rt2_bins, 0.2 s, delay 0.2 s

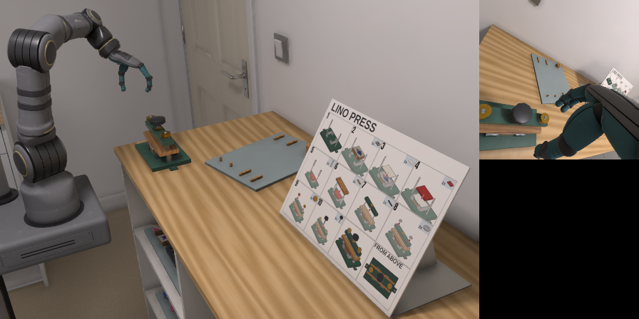R 359 191 1177, 0 0 -100, 80 -60 0, 62, tips 12 2 104, 20 77 106, 6 76 105. Base. Camera 33 -1323 1652, 35 83 -43, 91 -41 -7

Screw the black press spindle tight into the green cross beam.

1 128 128 128 128 128 128 58 128 128 128 128 128 128 128 128 128 128 128 128
